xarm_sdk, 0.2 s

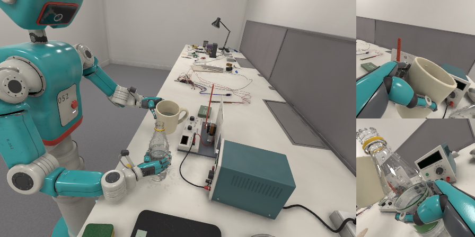R 402 -52 99, 8 100 -2, 100 -8 5, 52, tips 14 0 82, 13 63 82, 3 62 83, -8 63 80, -19 69 67. L 397 46 193, 74 -59 -33, -66 -73 -17, 63, tips 9 8 81, 13 -70 81, 2 -69 83, -8 -68 81, -18 -69 67. Camera 483 -479 493, -6 85 -52, 99 12 8
right.set_servo_cartesian([402.0, -51.7, 98.6, 110.1, -87.0, 155.2])
right.set_gripper_position(701)
right.move_thumb(13.7, 0.5, 82.1)
right.move_index(13.2, 63.3, 82.2)
right.move_middle(2.8, 62.0, 82.9)
right.move_ring(-8.3, 63.3, 80.2)
right.move_little(-18.7, 68.8, 67.3)
left.set_servo_cartesian([397.1, 46.5, 193.0, -152.4, -68.4, -68.2])
left.set_gripper_position(850)
left.move_thumb(9.3, 7.8, 80.8)
left.move_index(13.3, -69.6, 81.0)
left.move_middle(1.9, -69.4, 82.9)
left.move_ring(-8.2, -68.5, 80.9)
left.move_little(-18.2, -69.3, 67.0)

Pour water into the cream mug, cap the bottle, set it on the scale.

right.set_servo_cartesian([402.0, -51.6, 98.3, 109.8, -87.1, 155.5])
right.set_gripper_position(498)
right.move_thumb(14.4, 46.2, 68.1)
right.move_index(13.2, 36.4, 79.5)
right.move_middle(2.7, 44.2, 79.9)
right.move_ring(-8.1, 57.1, 80.4)
right.move_little(-18.6, 68.6, 67.3)
left.set_servo_cartesian([390.3, 56.7, 179.8, -155.2, -71.4, -58.1])
left.set_gripper_position(705)
left.move_thumb(9.6, -29.2, 77.7)
left.move_index(13.6, -45.0, 82.9)
left.move_middle(2.9, -49.4, 81.9)
left.move_ring(-7.4, -59.8, 82.9)
left.move_little(-18.1, -69.3, 67.0)
